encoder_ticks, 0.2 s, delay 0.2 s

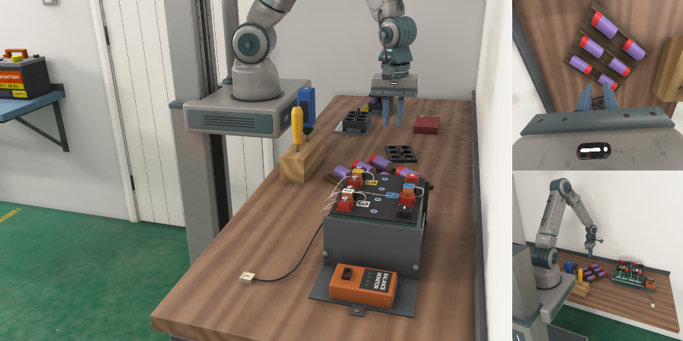R joints -6 31 -26 120 22 34 54, 474 -115 164, 0 -1 -100, -100 -1 0, 20. Torso joints 597. Base. Camera 616 -1373 583, -35 85 -40, 93 36 -6
1976,2395,1753,3414,2304,2434,2663,20,597,0,0,2048

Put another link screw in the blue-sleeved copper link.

1823,2395,1759,3430,2311,2419,2812,20,597,0,0,2048
